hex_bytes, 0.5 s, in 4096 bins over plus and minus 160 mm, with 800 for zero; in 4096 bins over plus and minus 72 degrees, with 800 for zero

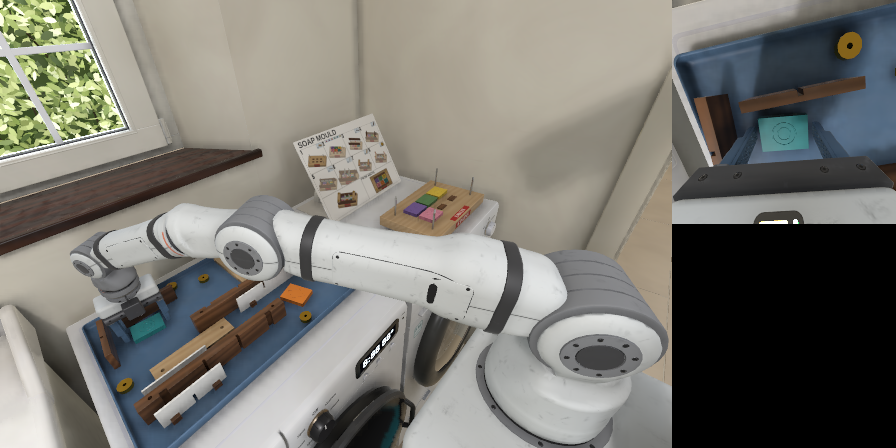R -483 554 471, -6 100 8, 76 -1 65, 78. Base. Camera 1424, -4 54 84, 100 7 0

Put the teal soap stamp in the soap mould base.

7F97FE7FA800800800C13800800800
